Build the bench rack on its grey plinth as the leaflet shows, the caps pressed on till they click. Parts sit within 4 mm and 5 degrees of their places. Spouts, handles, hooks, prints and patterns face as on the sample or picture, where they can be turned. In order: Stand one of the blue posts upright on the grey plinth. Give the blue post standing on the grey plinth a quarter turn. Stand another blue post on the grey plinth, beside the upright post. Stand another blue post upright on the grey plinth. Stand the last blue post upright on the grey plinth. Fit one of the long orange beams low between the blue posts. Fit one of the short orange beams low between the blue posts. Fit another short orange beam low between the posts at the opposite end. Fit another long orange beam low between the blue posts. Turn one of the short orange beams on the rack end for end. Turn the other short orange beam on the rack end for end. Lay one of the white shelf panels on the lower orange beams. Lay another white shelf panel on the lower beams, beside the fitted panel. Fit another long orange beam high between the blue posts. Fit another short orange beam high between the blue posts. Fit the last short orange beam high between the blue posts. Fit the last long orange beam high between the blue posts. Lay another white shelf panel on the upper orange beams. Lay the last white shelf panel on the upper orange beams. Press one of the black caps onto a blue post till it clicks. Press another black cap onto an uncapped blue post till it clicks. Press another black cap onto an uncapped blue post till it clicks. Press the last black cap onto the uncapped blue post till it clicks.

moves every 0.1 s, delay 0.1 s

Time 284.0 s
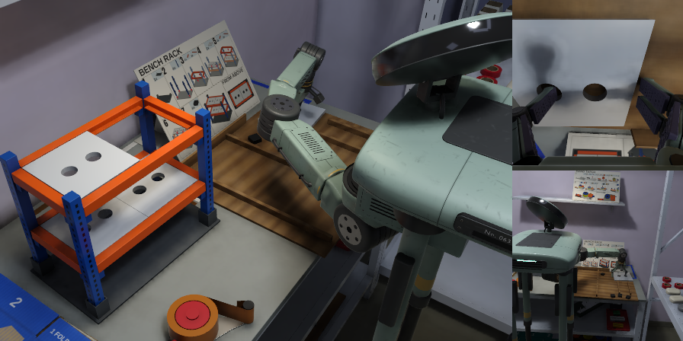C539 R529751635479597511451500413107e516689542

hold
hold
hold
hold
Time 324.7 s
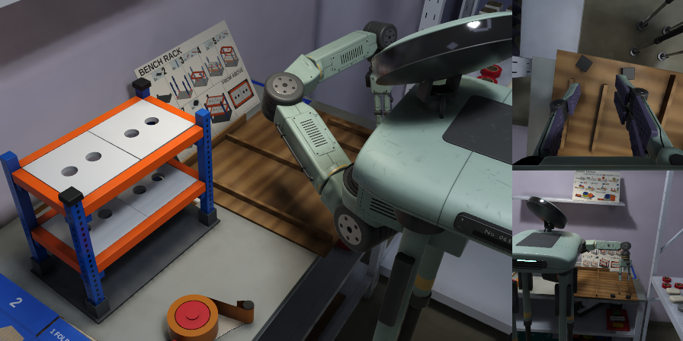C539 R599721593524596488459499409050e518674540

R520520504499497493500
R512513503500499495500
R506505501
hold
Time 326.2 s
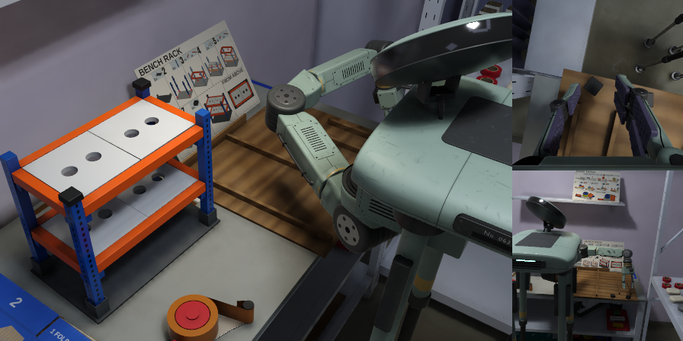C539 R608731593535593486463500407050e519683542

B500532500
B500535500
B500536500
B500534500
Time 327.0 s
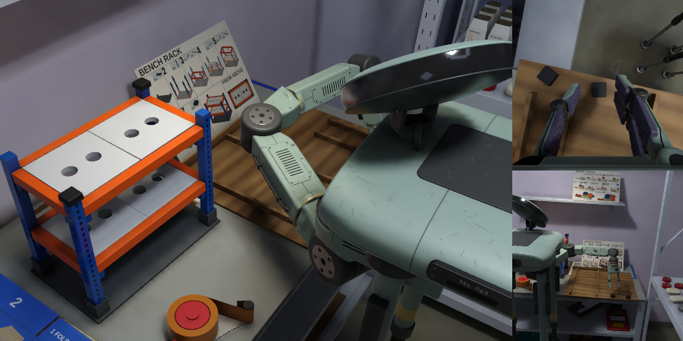C539 R593731572535593487463501407050e505683521

R501501501499500500500
hold
hold
hold
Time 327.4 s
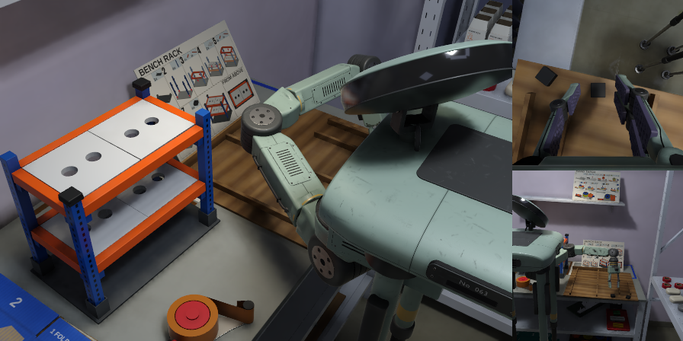C539 R594731572535593486463500407050e505683520

hold
R500506500
R500512499
R500521499
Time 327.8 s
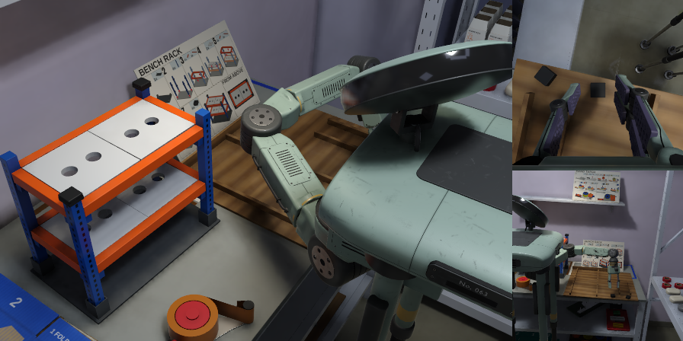C539 R593732572535593486463500407050e505683520

R500528499500501500500
R500529500
R500525500
R500520500
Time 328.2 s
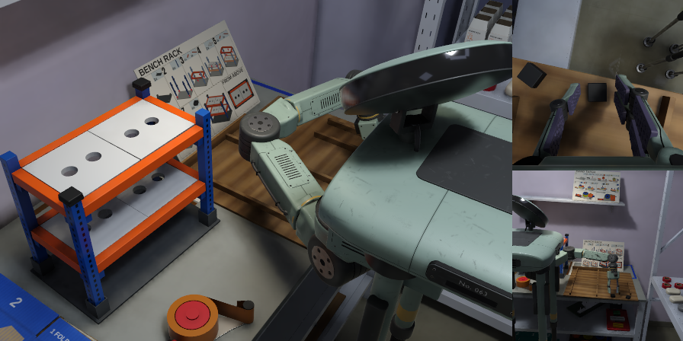C539 R593744571535593485462500407050e504688521

R500514500
R500507500
hold
hold
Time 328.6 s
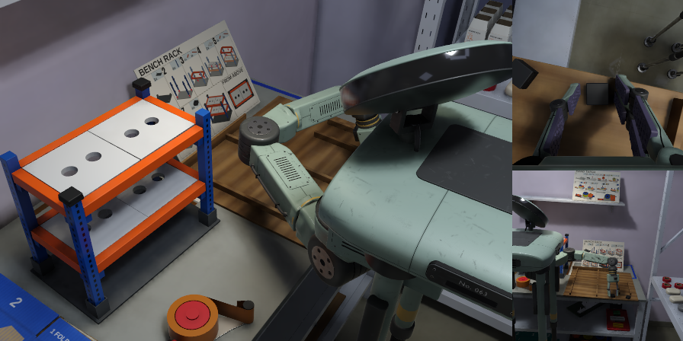C539 R593749571535593486462500407050e504692521

R500500500500500500472
hold
hold
hold
hold
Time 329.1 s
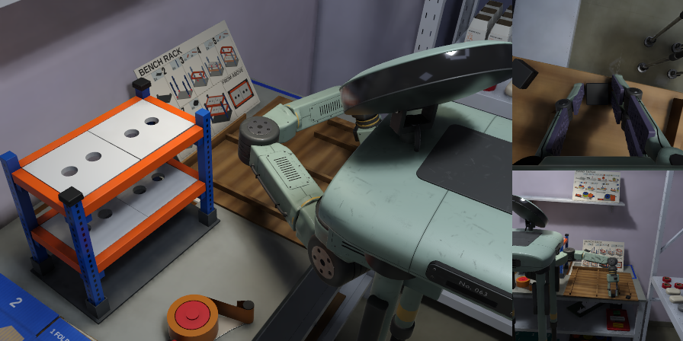C539 R593749571535593485462500407036e504692521

hold
hold
hold
hold
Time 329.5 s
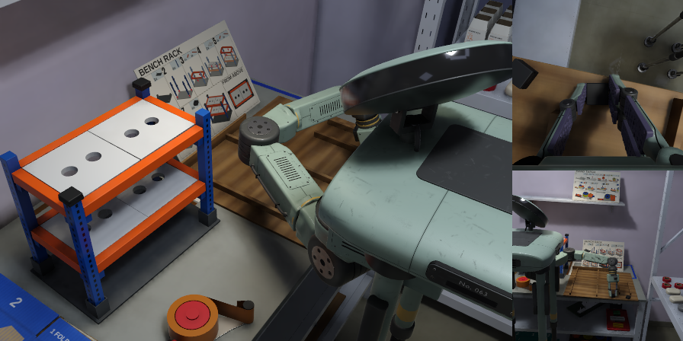C539 R593749571535593485462500407031e504692521

hold
hold
hold
R500497500
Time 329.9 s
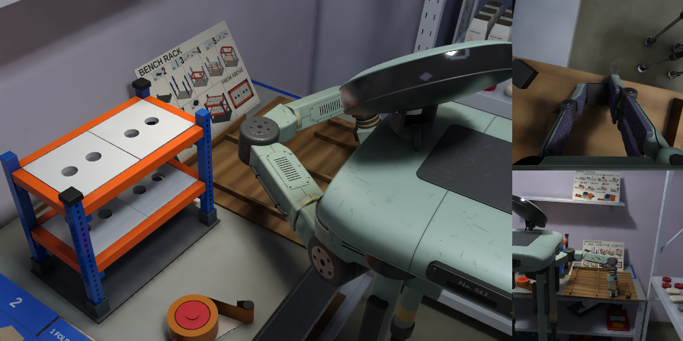C539 R593749571535593485462500407031e504692521

R500492500
R499485500
R499478500
R500477500
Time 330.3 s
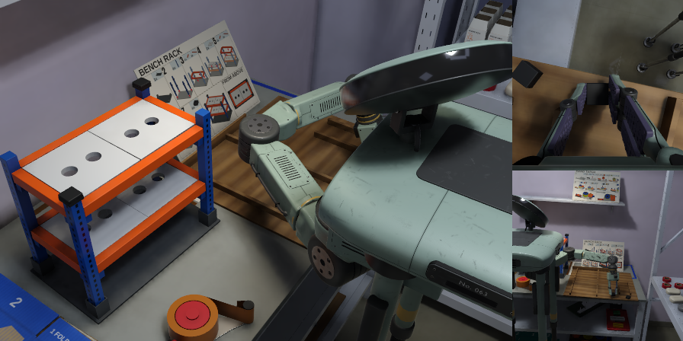C539 R593744571535593486462500407031e504690521

R501482500
R500489500
hold
R500499500
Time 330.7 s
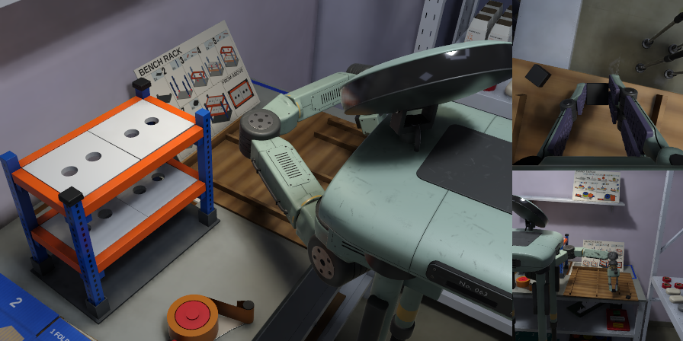C539 R593737571535593486462500407031e504686521

hold
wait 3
R501500501
hold
hold
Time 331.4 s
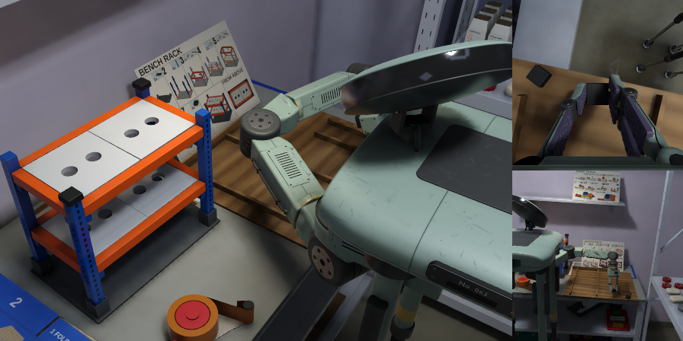C539 R594737572535593485462500407031e504686521

hold
R497495499500499502500
R494488498501497504500
R489478496501495506500
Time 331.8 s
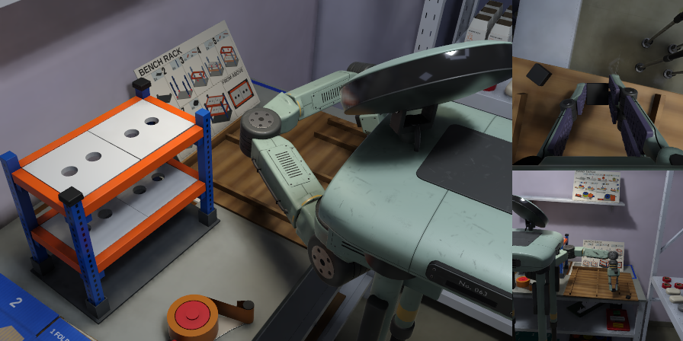C539 R593736571533593486463499407031e505686521

R484470494501493508500
R479462493501491510500
R475456491501490511500
R473454489500489510500
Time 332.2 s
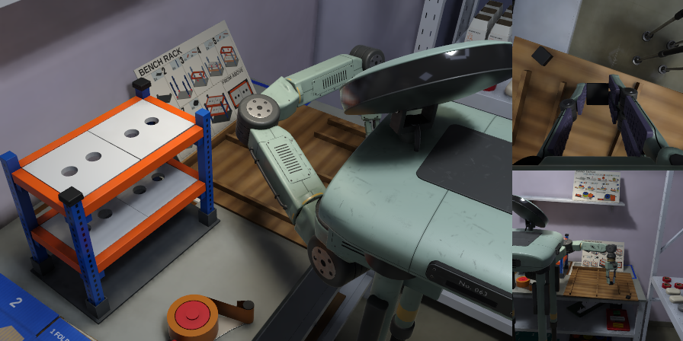C539 R585722569523597491474497403031e503674517

R470456488499488508500e489479484
R466459487499488504500e482487482
R463463487499488500500
R461465486500488498500
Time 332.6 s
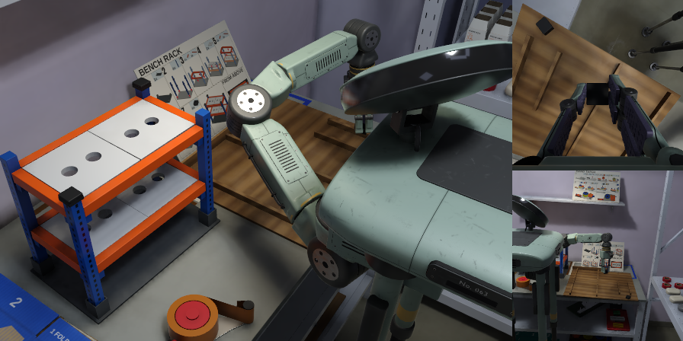C539 R572704563516599494492496400031e498664510

R460467485500488497500
R460470485500489495500
R458472484500489494500
R456473483500488494500
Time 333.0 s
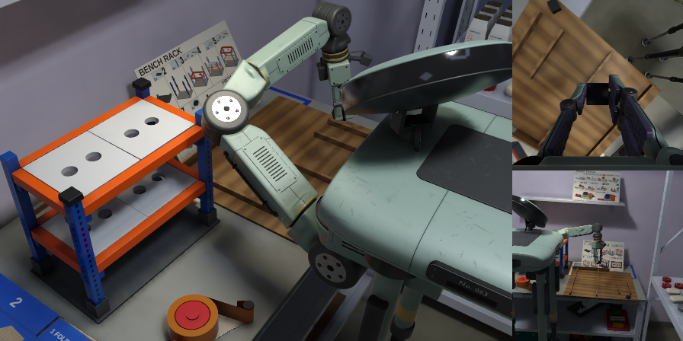C539 R555690557522598499509496401031e485659496

R455474483501488495500
R455476483502488495500
R455477482502487495500
R454478481502487496500
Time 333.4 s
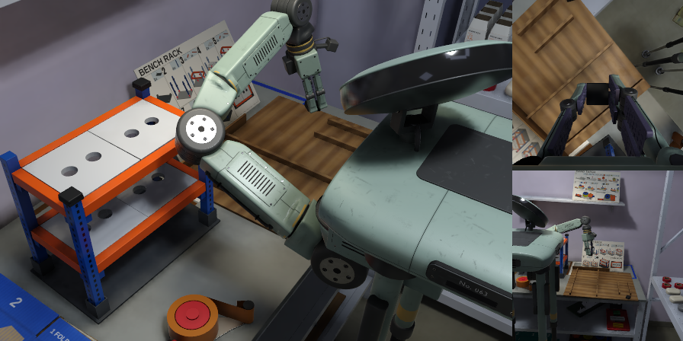C539 R535678549530595506527498404031e474659479

R455480481502487497500
R455481480502487498500
R454482480502486498500
R452483479502486499500
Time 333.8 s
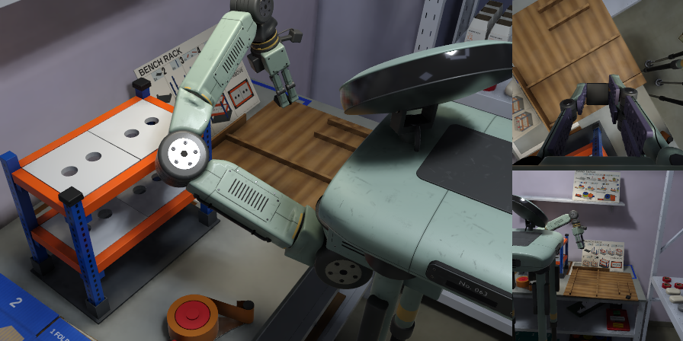C539 R515670540532593516546499411031e467660462

R454486478501487499500
R454487478501486500500e498497464
R456490479500486500500e502493464
R457491479500487500500e503494468
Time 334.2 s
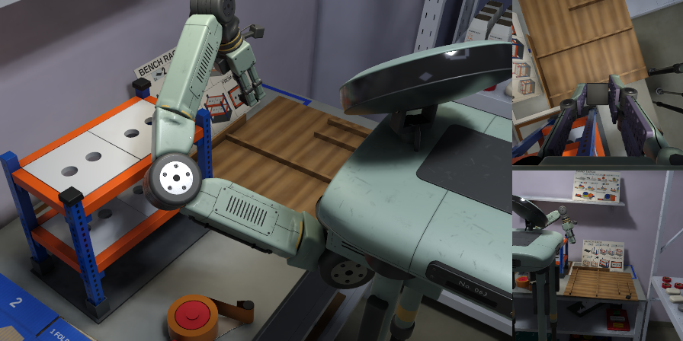C539 R495663531529592525563501423031e464660446

R458492479499488500500
R461494481499489501500
R466495484499491501500
R476496488500494501500
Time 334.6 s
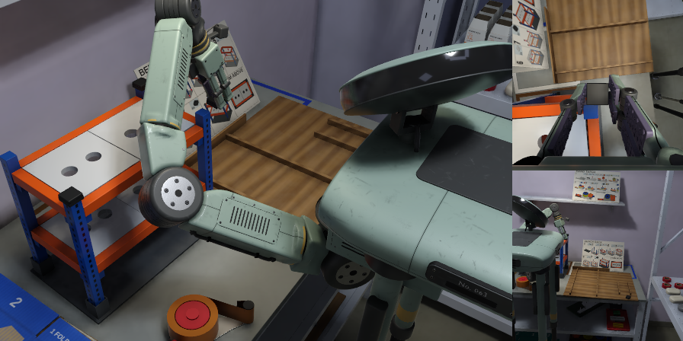C539 R478660522525593529576500435031e465659434

R485498492500495500500
R493499497
R498500500
hold
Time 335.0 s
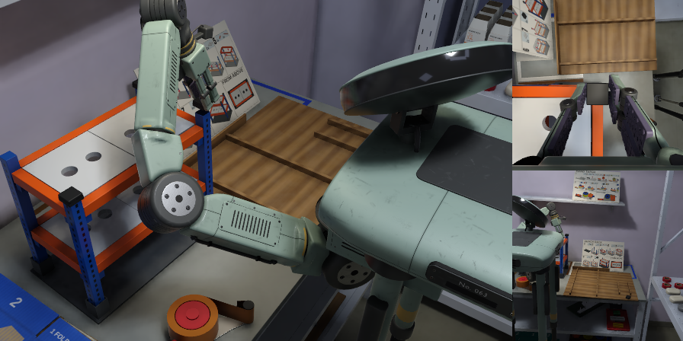C539 R472659519523593530580500439031e466659430

hold
R500505499
R499510498500500501500
R499511498
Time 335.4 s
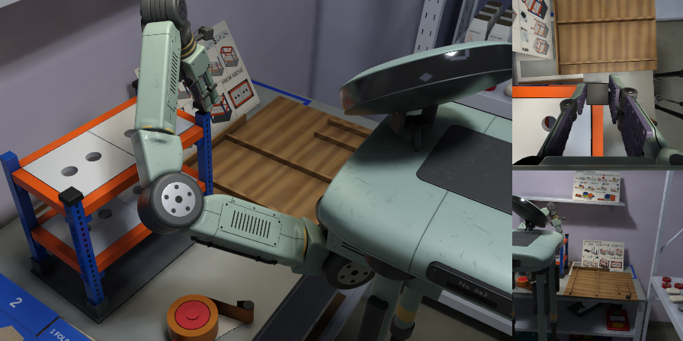C539 R472661519523593530579500439031e465659430

R500509499
R500509500
R500509500
R501509501
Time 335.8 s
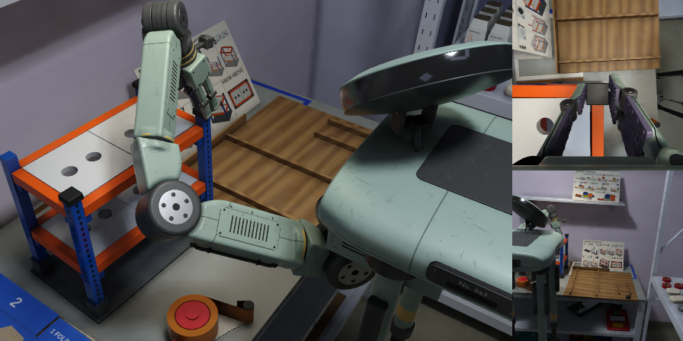C539 R472665519522593530580501439031e464662428

R501509501
R500511502
R499513502
hold
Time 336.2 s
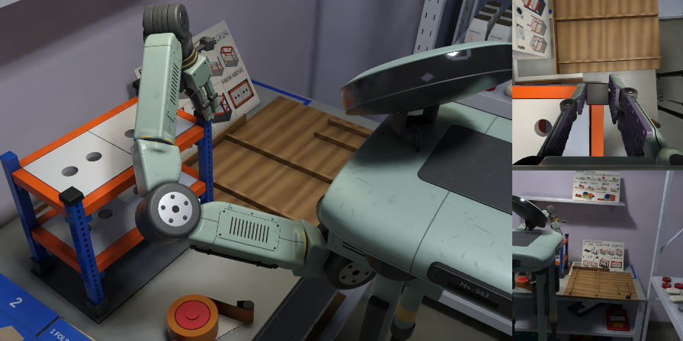C539 R473666519522593530580501439031e464662428

R499514502499500500500
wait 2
R499510502
R500507502499500500500
R500503501
R501500500500500500500
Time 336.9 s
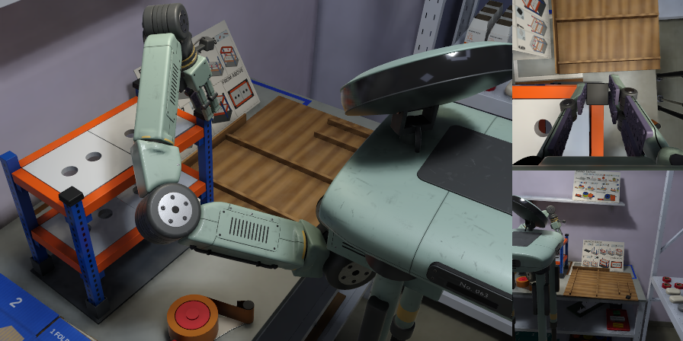C539 R473666519522593530580501440031e464663428

R501499500
hold
hold
R500499500500500500519
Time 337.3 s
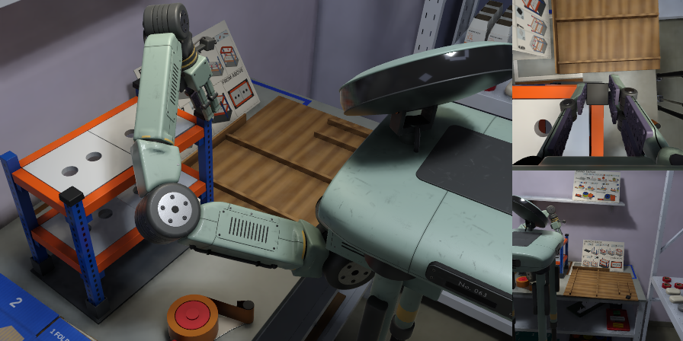C539 R473666519522593530580501440031e464663428

hold
hold
hold
hold
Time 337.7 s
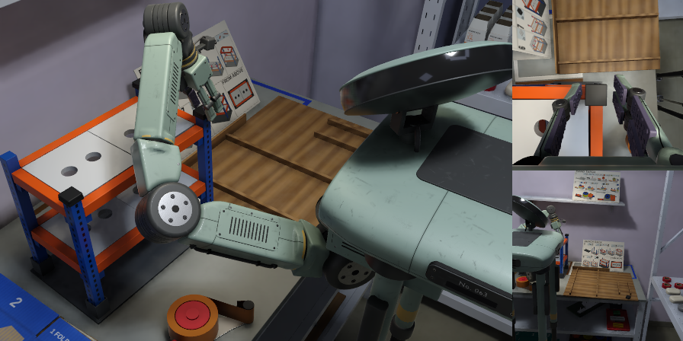C539 R473665519522593530580501439046e464662428

hold
R500497500
R500492500
R506490504500501500500
R517492511500502500500
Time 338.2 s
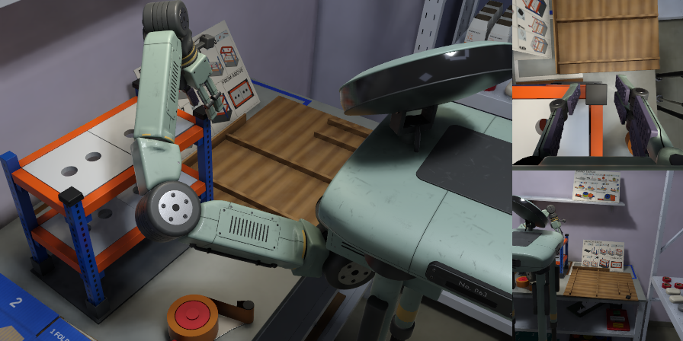C539 R473664519522593530580501440050e465661428

R529497519501504500500
R538503524501505500500
R543507527501506499500
R545509528501507499500
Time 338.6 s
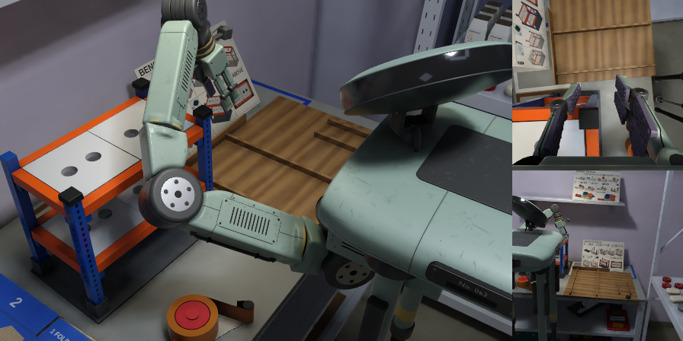C539 R484662526524592530576501435050e465659435

R546510528501507499500
R545510527501507499500
R545510526500507498500
R545510526500507498500e502506540
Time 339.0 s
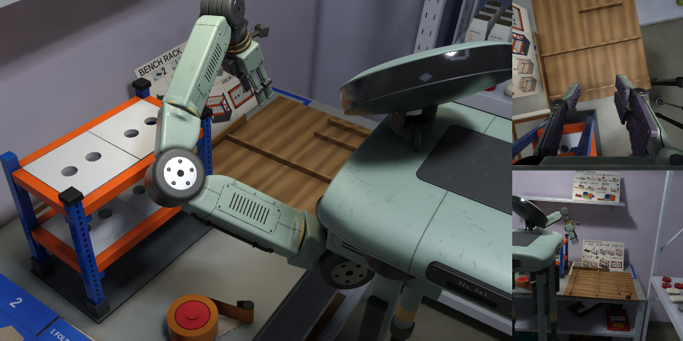C539 R504666538528592528569501428050e466657447

R546510526500507499500e503508543
R546512526500506499500e508504542
R546513525499506499500e510509545
R546513524499506500500e513509546
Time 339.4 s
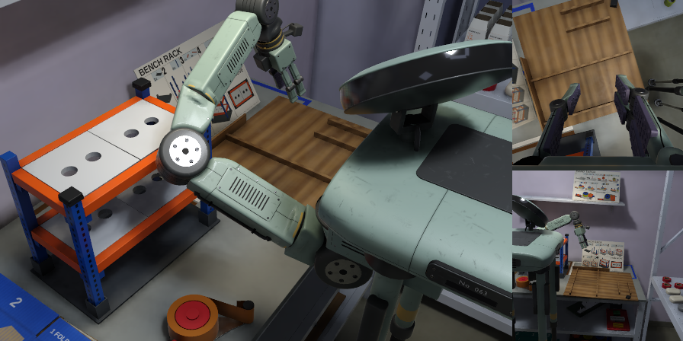C539 R523671549532592524562499421050e468659464

R545514525499505500500
R545515524499504500500
R546515523499504501500e522509543
R545516522499503502500e524511542
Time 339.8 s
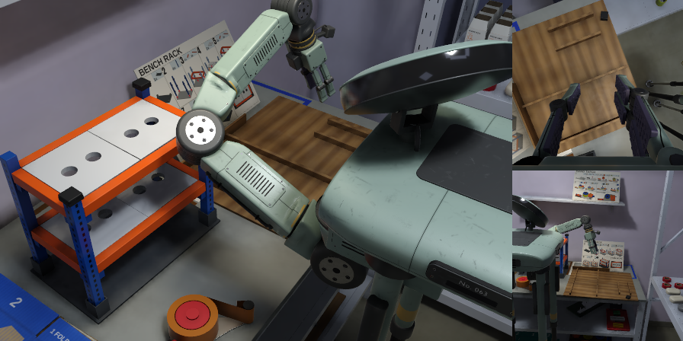C539 R543677560534592519555497417050e475660483

R545519522499503502500
R544520521500502502500
R544521521500501502500
R544523522501501502500
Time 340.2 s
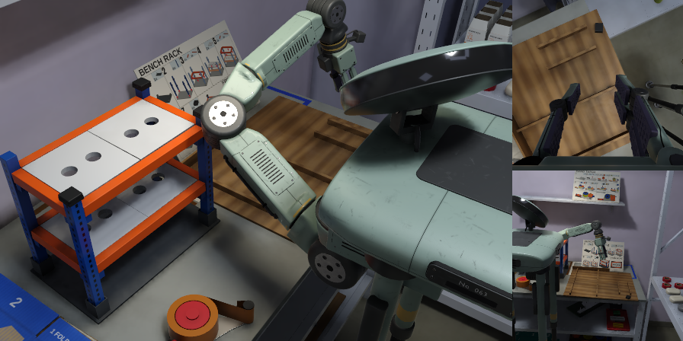C539 R563685569532594515551497414050e486663499

R542525520
R540527520502500501500
R539530520
R537532520503500499500
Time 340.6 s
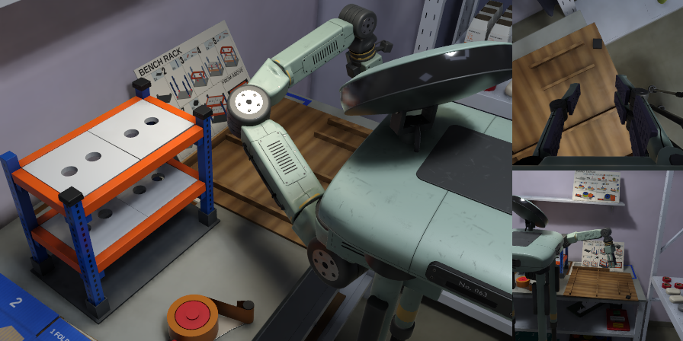C539 R579694577529594515551498414050e499664511

R535535519504500497500
R531536518504499496500
R528537517504500494500
R526537516505500492500
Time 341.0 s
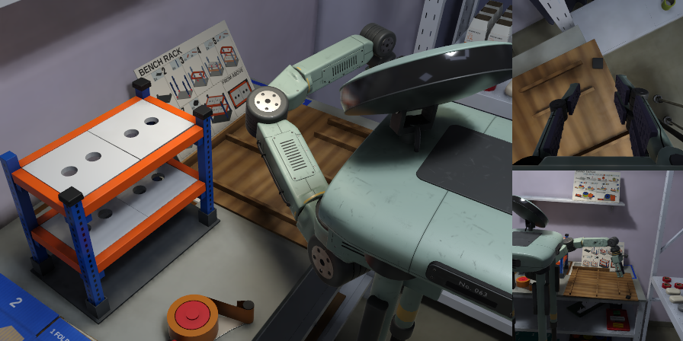C539 R597710587531593519551501414050e509671519

R523535515505500492500
R520532512504500492500
R515527510503500493500
R509518507502500495500
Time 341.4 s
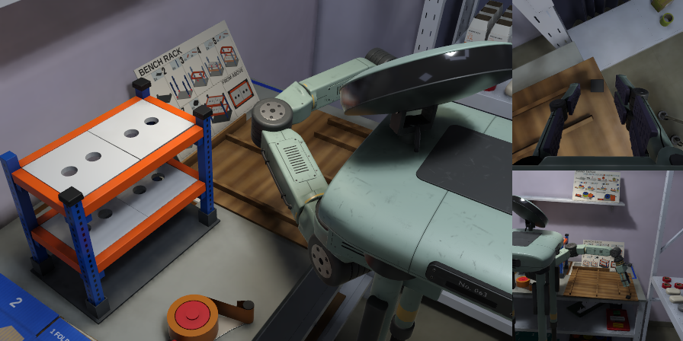C539 R607724592540588524550501413050e511682523

R505509504502500497500
hold
R499501501
hold
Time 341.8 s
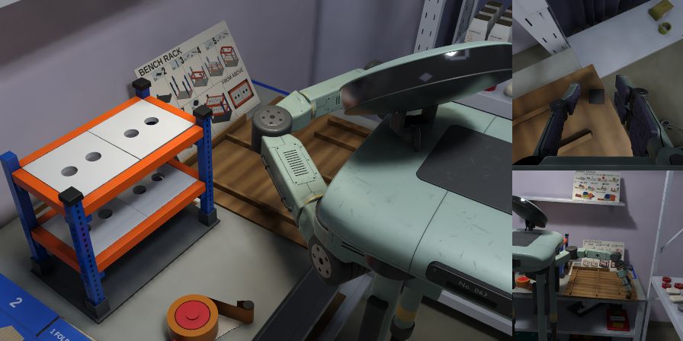C539 R611731595545585526550500413050e511686524

hold
hold
R500505500
R500512500
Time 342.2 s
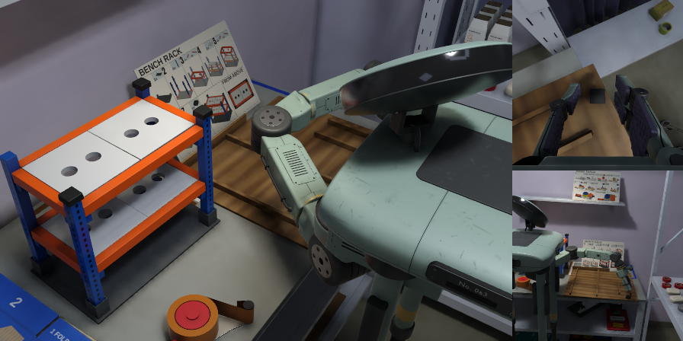C539 R611731595546585527550500413050e511686524

R500521500500500499500
R500527500
R499528500
R499525500
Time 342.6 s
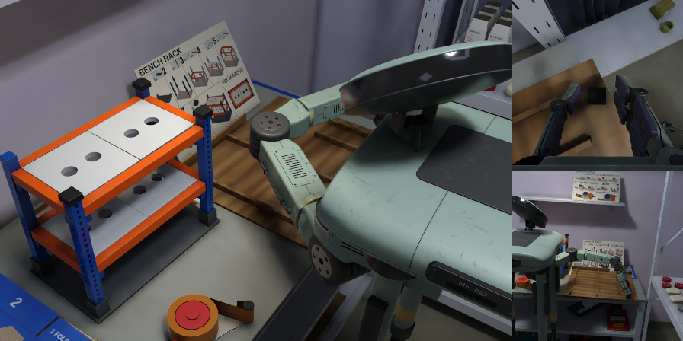C539 R611740595546585527550500413050e510690524

R500518500
R500513500
R500508500
hold
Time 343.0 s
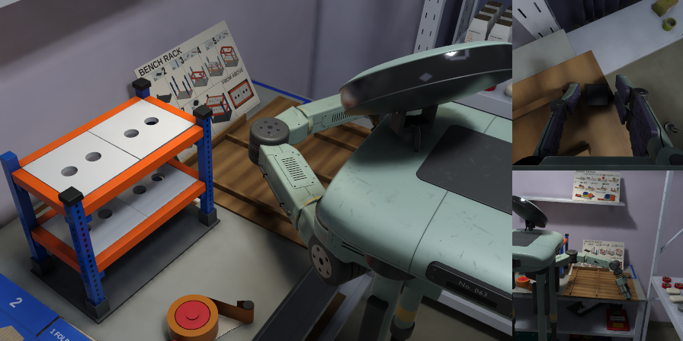C539 R610748595546585526550500413050e510694524

hold
R500499500500500500472
hold
hold
hold
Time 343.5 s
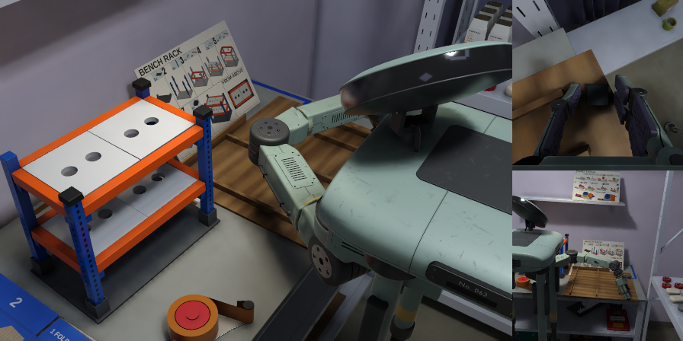C539 R610748595546585526550500413046e510695524

hold
hold
hold
hold
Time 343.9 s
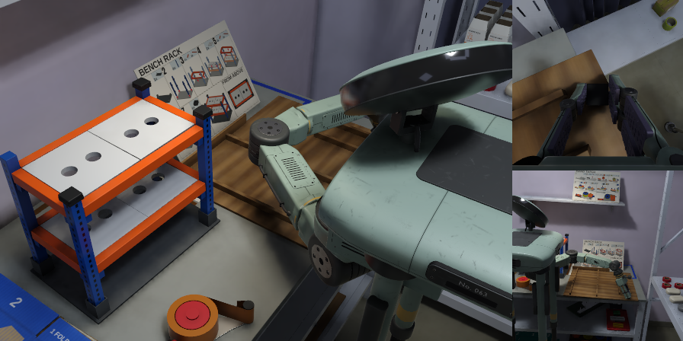C539 R610748595546585526550500413031e510695524

hold
hold
hold
hold
